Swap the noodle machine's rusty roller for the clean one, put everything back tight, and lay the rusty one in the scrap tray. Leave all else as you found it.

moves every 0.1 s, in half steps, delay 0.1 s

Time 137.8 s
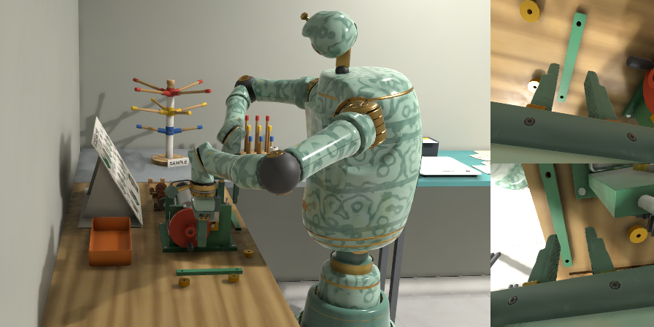C514 R494660758500600500403500475032e505578824 L477657655500600500483500599033e520591597

L501526502
R502502499
hold
hold
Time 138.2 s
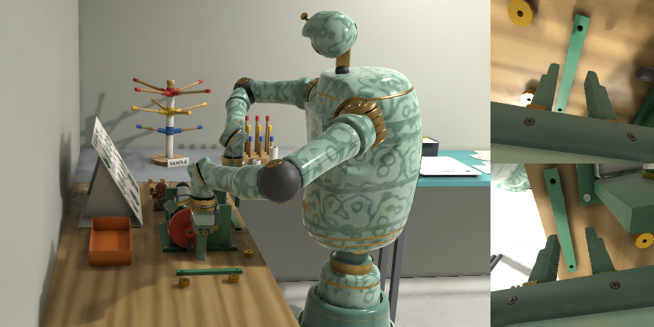C514 R495662757500600500403500476032e504579823 L477664655500600500483500599033e520595598

R506518508500504500500 L513516501
R515538517500508500500 L524532502
R517548520500510500500 L530540503
R515546517498508501500 L525538504
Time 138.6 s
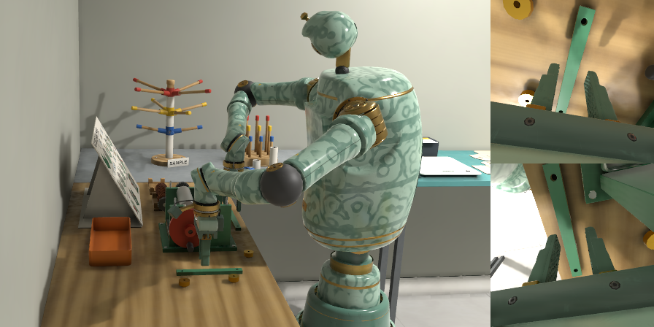C514 R497667759500600500402500479032e505581823 L481668655500600500483500599033e522597598

R510540510 L517532503
R504530505500502500500 L508526501
R500516500 L503514500
hold
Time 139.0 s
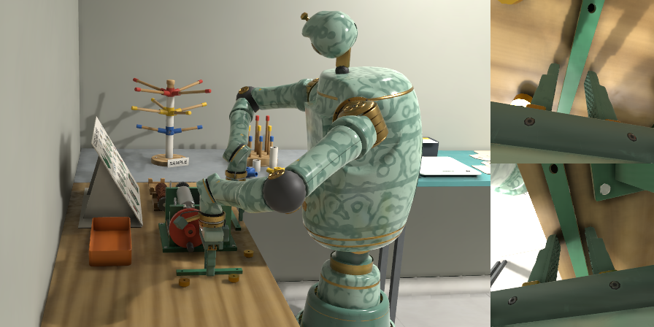C514 R499675761500600500402500483032e507586824 L484675655500600500483500599033e523600598

hold
R503498500500500500476 L500498500500500500475
hold
hold
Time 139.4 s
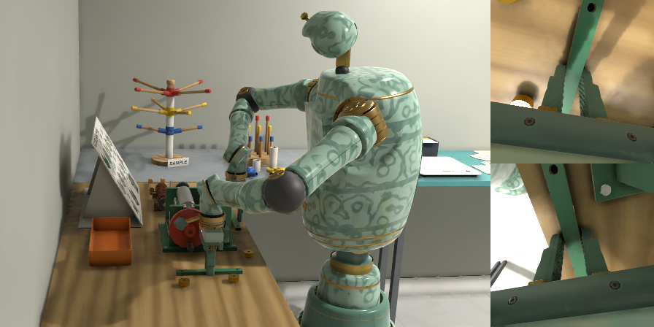C514 R499675760500600500402500483017e507587824 L484675655500600500483500599017e523601598

hold
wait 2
R500484500 L503488500
R500468500 L503478500
R500444500 L501466502
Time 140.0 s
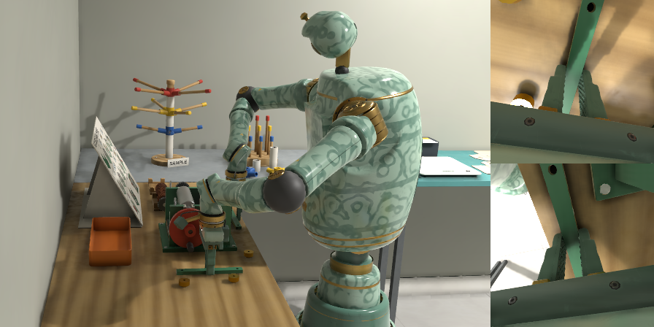C514 R499673761500600500402500483017e507586824 L484674655500600500483500599017e523600598

R500426500 L500458500
R500410500 L498446504
R502398499 L499436508
R499396498500504500500 L496428518
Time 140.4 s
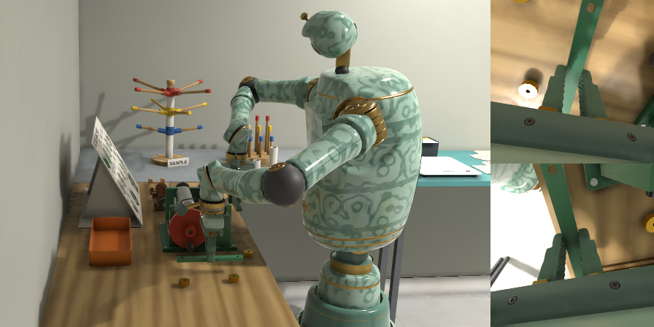C514 R498657761500600500402500483017e509578827 L483664656500600500483500599017e523596597

R492402496500514500500e505446504 L493426525
R476416488500532500500 L490430534
R459434481500550500500 L488436541
R445452476500568500500 L484442549
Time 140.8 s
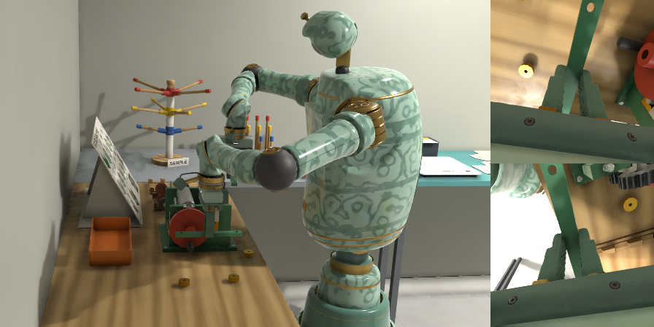C514 R495638759500600500400500499017e510568829 L482649662500600500483500599017e518588598

R438468473500578500500 L482448556
R436480470500584500500 L481454561
R433490470498584501500 L480460564
R434498471498584501500 L481470566
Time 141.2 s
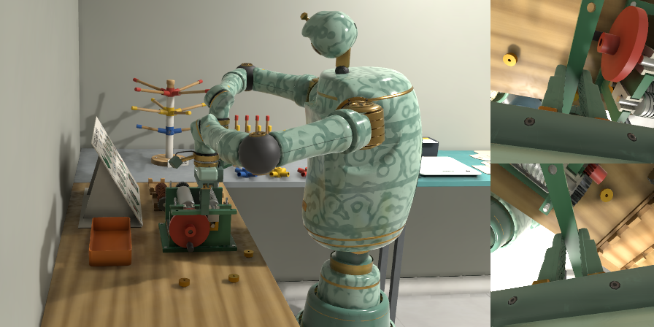C514 R482632753501600500416500554017e504567822 L477639674500600500483500599017e509582607

R437504472498582501500 L481476566
R438508473501578502500 L482484560
R445510476501570502500 L487490549
R459510481500554503500 L489494536
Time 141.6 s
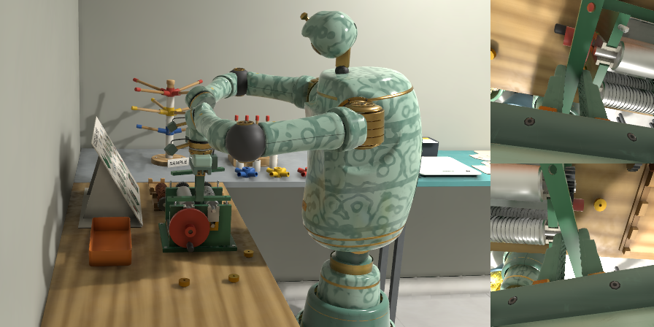C514 R468633747501600500461500592017e498570814 L473635687500600500483500599017e502579619

R473506487500536503500 L493496525
R488502494500518500500
L501498504
hold
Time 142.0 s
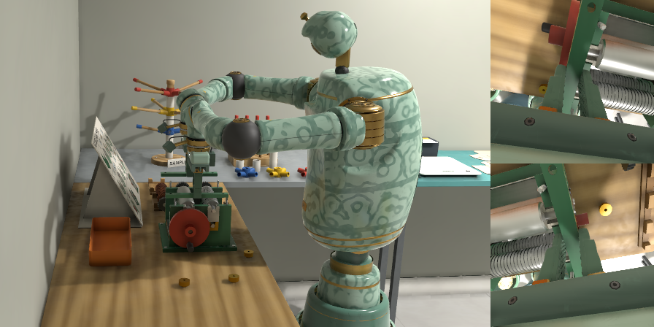C514 R463635745500600500483500599017e495573809 L472635692500600500483500599017e500578625

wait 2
R503498498 L504498502
R506500495 L505500506
R510500493 L506500508
R510500493 L506500508
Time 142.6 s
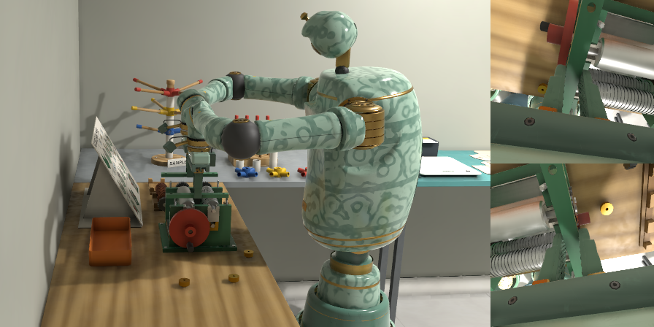C514 R464635744500600500483500599017e495573809 L472635692500600500483500599017e499578625

R508498491 L506498508
R507498492 L506498511
R508500494 L506498511
R508500494 L506500508
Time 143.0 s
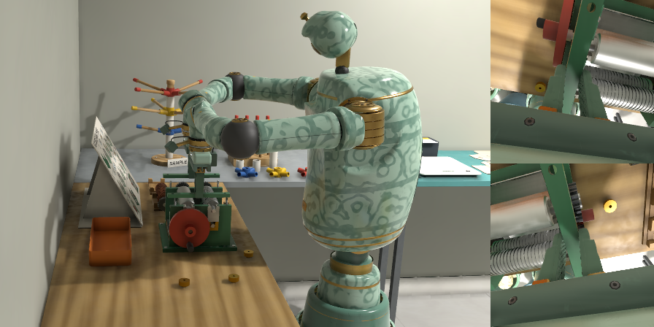C514 R465635742500600500483500598017e494573808 L473635694500600500483500599017e499578627

R507500492 L506500508
R508500491 L506500508
R510500493 L506500508
R510500493 L506500508
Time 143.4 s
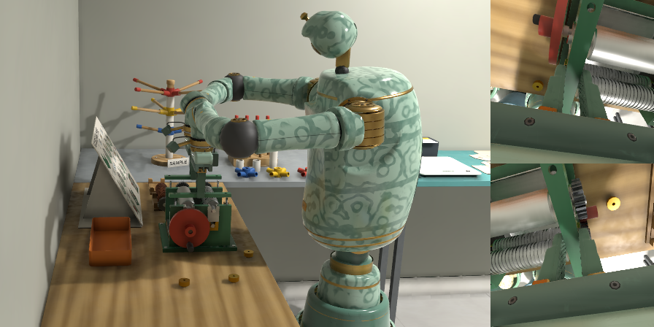C514 R466636741500600500483500598017e494573807 L474636696500600500483500599017e499579628

R506502495 L505502506
R503506498 L502506503
R500508500 L500508500
R500508500 L502508499
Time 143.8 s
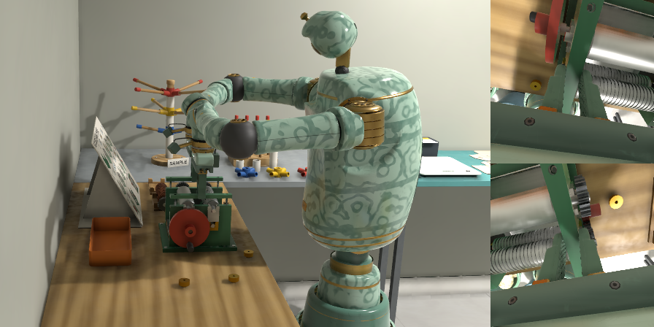C514 R467637740500600500483500599017e494574807 L474637697500600500483500599017e498579629

R501508502 L502508499
R503508500 L502508499
R502508499 L500508500
R502508499 L501508502
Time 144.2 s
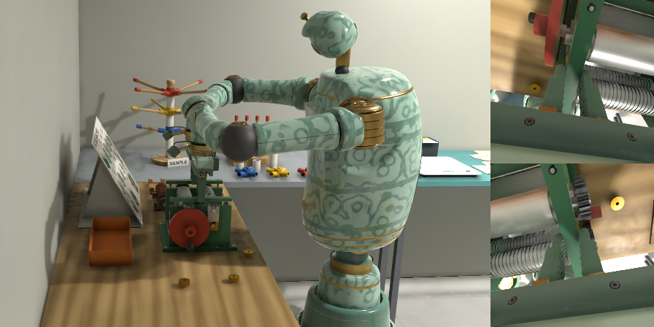C514 R467639740500600500483500598017e494575807 L474639697500600500483500599017e498581629

R501508502 L503508500
R501508502 L502508499
R500508500 L502508499
R502506499 L501506502
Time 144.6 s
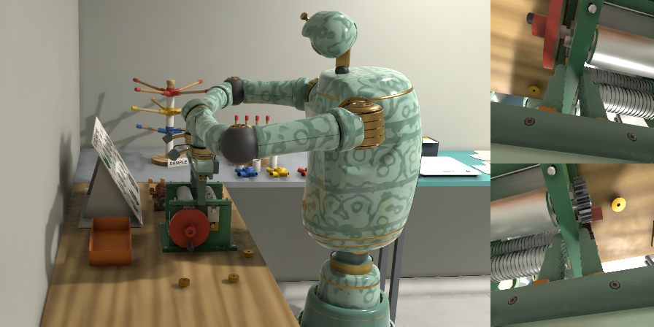C514 R467642740500600500483500599017e494577807 L474642697500600500483500599017e499582629

R502504499 L501504502
R503502500498500501515 L503502500500500500515
R501500502500500500500 L502502499
R500500500
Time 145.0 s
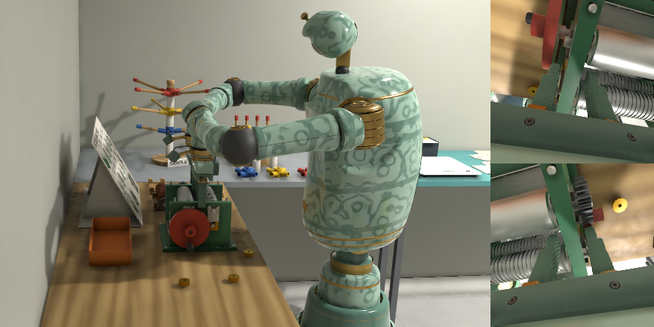C514 R467643740500600500483500599032e494578807 L475643697500600500483500599032e499583629

hold
hold
hold
R501482502 L503480498500498500500
R502466503500504500511 L506464491500490500511
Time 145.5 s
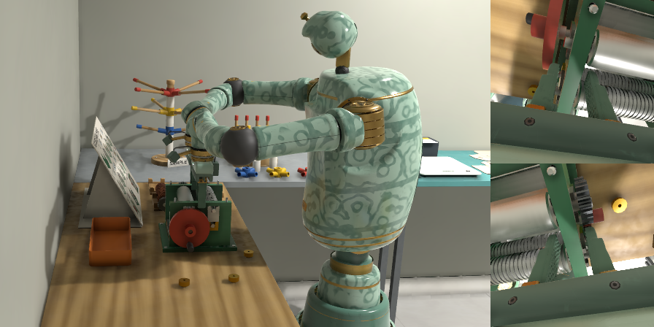C514 R467643740500600500483500598032e494578806 L474643697500600500483500599032e499583629

R501462512500518500500 L514464475500472500500
R502472523500534500500 L524478455500452500500
R500484534500550500500 L531498435500432500500
R501498542500562500500 L536514421500418500500
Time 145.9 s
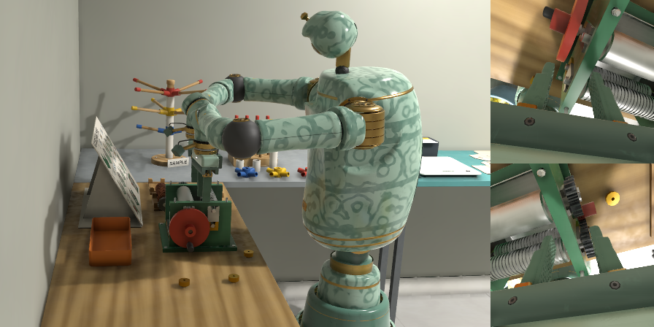C514 R467636743500600500496500600043e495575809 L477636692499600500464500593043e500577623

R500510547500570500500 L540524416500410500500
R501522549500574500500 L540532416500410497500
R502534550500574500500 L540540416500412497500
R501546549500572500500 L540548416500412500500
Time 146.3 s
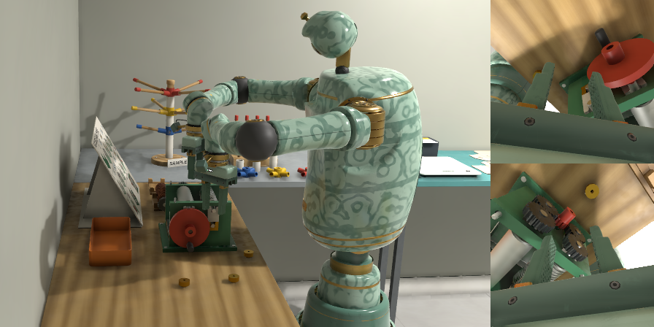C514 R467638752500600500544500590043e500578817 L485641675499600500416499554043e509575607

R502562543500564500500 L540554416500410500500
R502574536500552500500 L541560418499412498500
R501580524500534500500 L539564422499418498500
R501578512500518500500 L534566428500424500500
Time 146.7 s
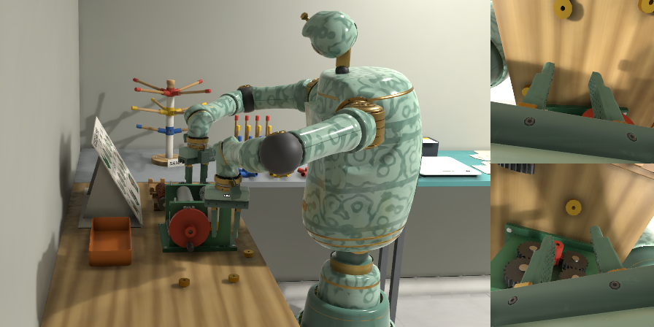C514 R467651762500600500580500560043e505586822 L494653657500600500400500492043e522579593

R501564504 L527556443500440500500
R500544500 L519542461500460500500
R500522500 L509522481500480500500
L504506495
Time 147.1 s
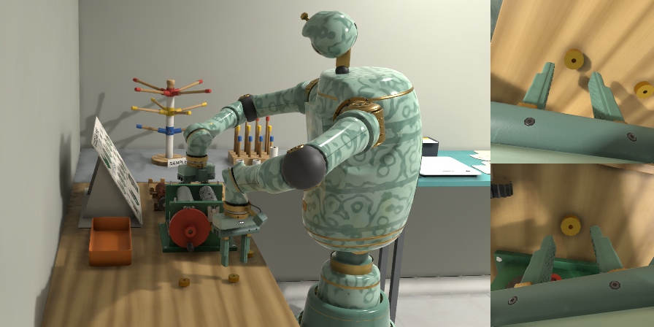C514 R467665763500600500585500553043e507593821 L499664645500600500414500449043e532584586

hold
hold
R500514500 L500514500
R497528500 L498528501
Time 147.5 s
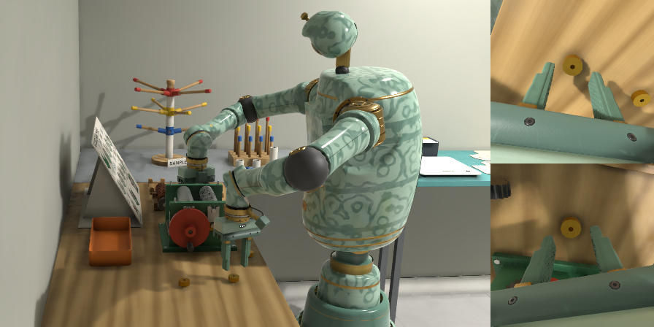C514 R467666763500600500584500554043e507594821 L500666644500600500415500447043e533584585

R498534501e497510492 L498534501
R498530501 L501530502
R502524499 L503526500
R502520499 L500520500
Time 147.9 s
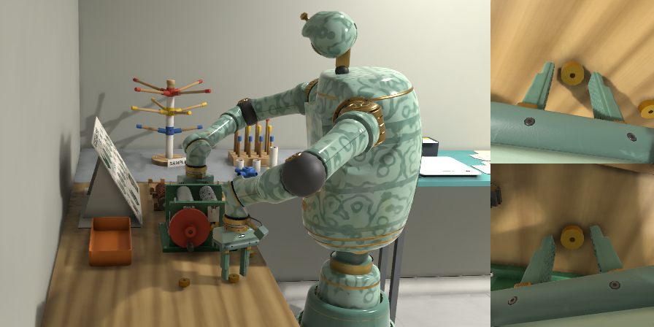C514 R467673763500600500584500554043e507596820 L500673644500600500415500447043e532588587

L500510500
R500502500
hold
R501498502500500500471 L500500500500500500470
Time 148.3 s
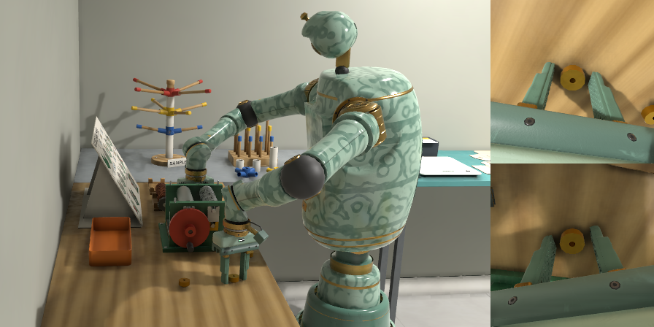C514 R467675763500600500584500554043e507598819 L500675644500600500415500447043e532589587

L500500500
hold
hold
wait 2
R502484499 L502492499
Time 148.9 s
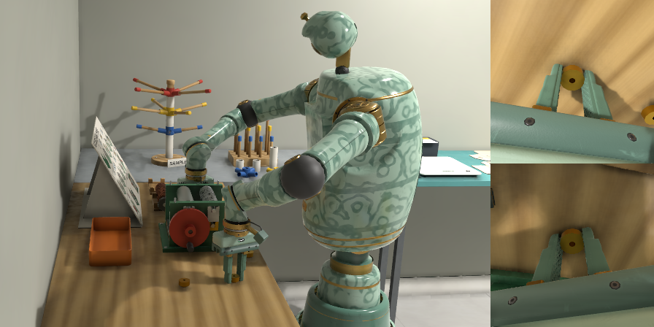C514 R467675763500600500584500554026e507598819 L500675644500600500415500447025e532589587

R502464499 L502486499
R500440500 L501480502
R500424500500498500500 L501480504500498500500
R498420497500482500500 L500476507500494500500
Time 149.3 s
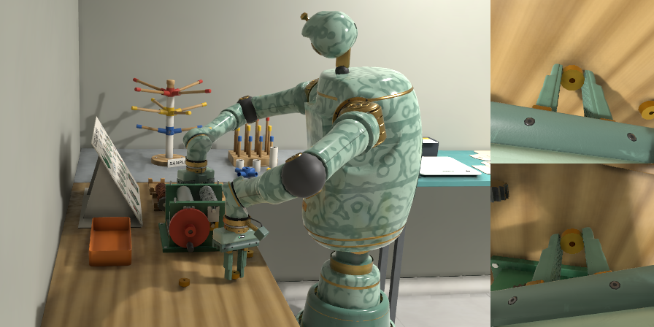C514 R467666763500600500584500554026e507594821 L500672645500600500415500447025e532588587

R496426491502464499500 L498470511500490500500
R491438487502440499500 L497466517500484500500
R487448482500422500500 L496462525500478500500
R486454481500414500500 L494460532500472500500
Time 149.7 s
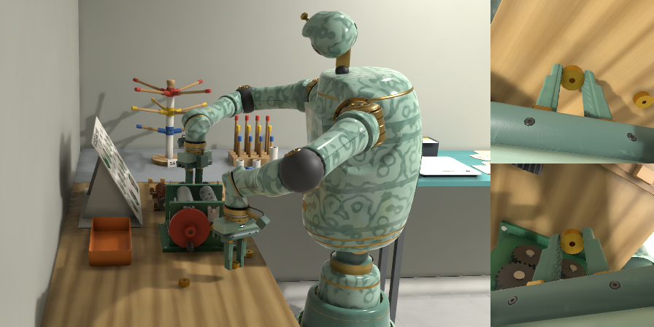C514 R465651761500600500562500579026e504586821 L499666647500600500421500439025e531585587

R486460481500412500500 L494460536500470500500
R486464481500410500500 L494462539500468500500
R486468481501410502500 L494464539502466499500
R486468481501410502500 L492464540502464499500
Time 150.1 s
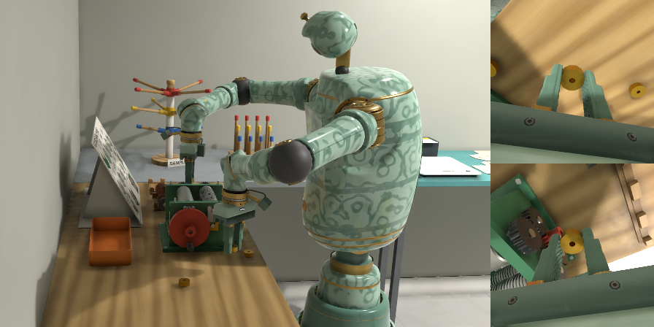C514 R462643757500600500502500600026e501578818 L498657655500600500437500423025e525582591

R486470481500410500500 L494466542500464500500
R486474481500410500500 L495468544500464500500
R484476482500410500500 L493468545500462500500
R486478481500410500500 L492468543501462502500
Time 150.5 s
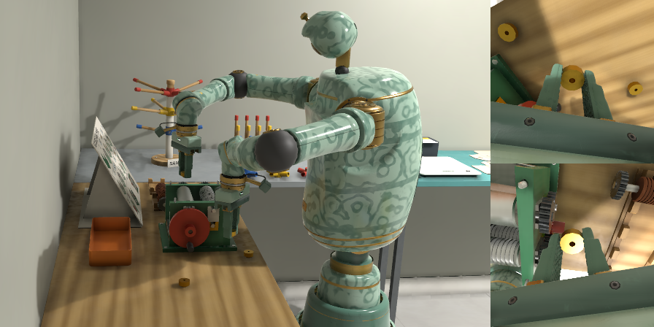C514 R459637753500600500440500580026e497572813 L496650664500600500460500409025e518578597

R486478481498410501500 L492470543503462500500
R486480481500410503500 L493470545502460499500
R486482481501410502500 L492470546500460500500
R486486481500410500500 L493472548500460500500
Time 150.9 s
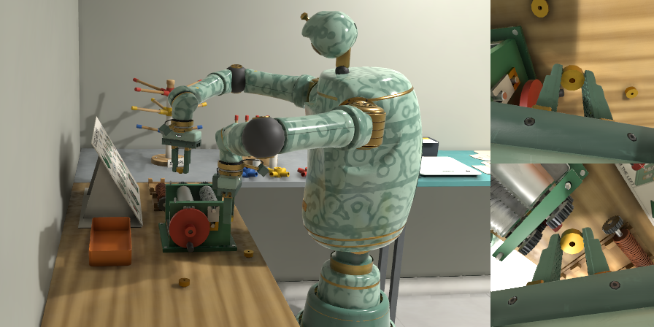C514 R455633749499600500403499525026e495567809 L494644673500600500488500401025e511572604

R486488481500410500500 L493474548503460500500
R486488481500410500500 L493474548503460500500
R486490481501410502500 L493476548500458500500
R486494481501410502500 L493478548500458500500
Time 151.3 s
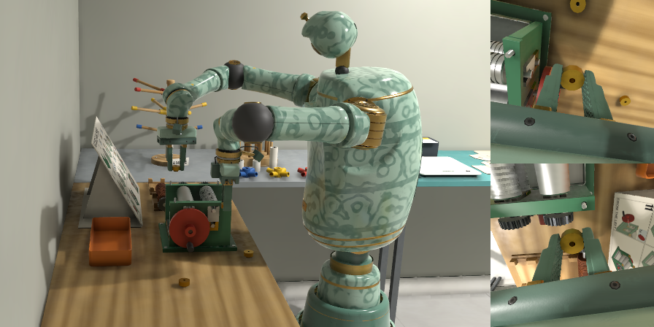C514 R452631744500600500408500461026e493563804 L492639683500600500517500402025e505566613

R486498481500408500500 L493480548500460500500
R486500481500410500500 L494482542500464500500
R486502481501410502500 L494486536501468502500
R487508482501414502500 L497490530503474500500
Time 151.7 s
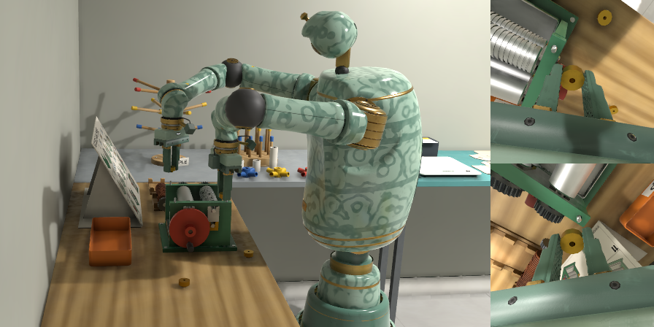C514 R449631740500600500452500412026e491561798 L490635693500600499545499411025e501560624

R488510484500422500500 L497492522502480499500
R492510486500440500500 L497494517500484500500
R494508492500460500500 L498496514500488500500
R498504497500480500500 L499498508501494502500
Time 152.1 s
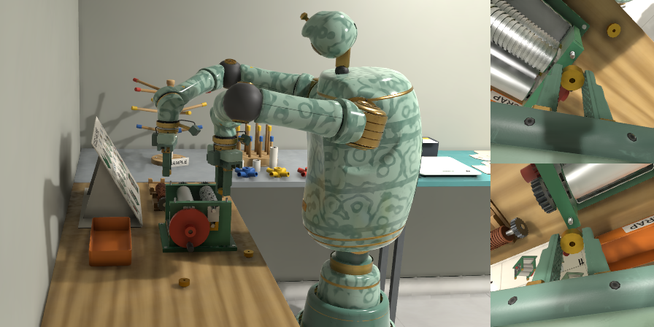C514 R446633737500600500501500400026e489561793 L489634697500600500557500418025e499558629

hold
R502498499 L502498499500500500500
hold
hold
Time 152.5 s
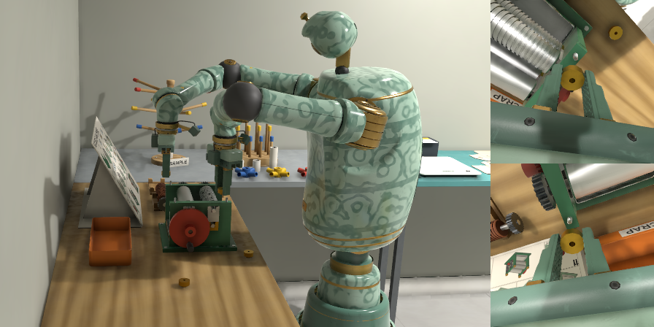C514 R446634737500600500507500400026e489561792 L489634698500600500559500419025e499558630

L503500500
R506500501 L504502502
R508502501500498500500 L508502504
R510504500 L509502506
R510504500 L509504506
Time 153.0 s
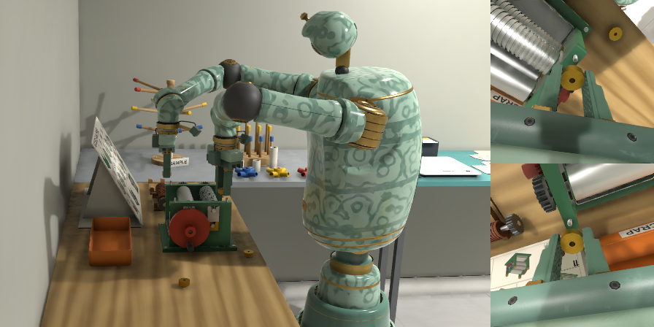C514 R447634737500600500507500400026e489561793 L490634699500600500559500419025e499558630

R510504500 L508504504
R511504502 L508504504
R510504503 L508504504
R508504501 L508504504
